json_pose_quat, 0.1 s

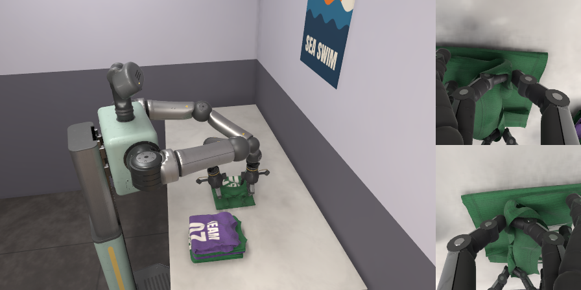R 444 35 844, 16 -3 -99, 25 97 1, 1, tips 0 -10 143, 23 77 145, 0 8 145, -23 77 145. L 597 -8 845, -5 1 -100, -25 -97 0, 1, tips 0 11 144, 23 -78 145, 0 -8 145, -23 -77 145. Base. Camera -29 -1094 1939, 32 78 -54, 92 -39 -1
{"right": {"position": [0.444, 0.035, 0.844], "rotation": [0.083, 0.126, 0.989, -0.006], "gripper": 0.001, "thumb": [0.000, -0.010, 0.143], "index": [0.023, 0.077, 0.145], "middle": [0.000, 0.008, 0.145], "ring": [-0.023, 0.077, 0.145]}, "left": {"position": [0.597, -0.008, 0.845], "rotation": [0.002, -0.992, 0.126, 0.026], "gripper": 0.001, "thumb": [0.000, 0.011, 0.144], "index": [0.023, -0.078, 0.145], "middle": [0.000, -0.008, 0.145], "ring": [-0.023, -0.077, 0.145]}, "base": [0.000, 0.000, 0.000]}

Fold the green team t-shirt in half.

{"right": {"position": [0.444, 0.035, 0.841], "rotation": [0.083, 0.126, 0.989, -0.007], "gripper": 0.000, "thumb": [0.000, -0.006, 0.142], "middle": [0.000, 0.000, 0.141], "ring": [-0.023, 0.078, 0.145]}, "left": {"position": [0.597, -0.008, 0.841], "rotation": [0.003, -0.992, 0.126, 0.025], "gripper": 0.000, "thumb": [0.000, 0.005, 0.141], "middle": [0.000, 0.001, 0.142], "ring": [-0.023, -0.078, 0.145]}}
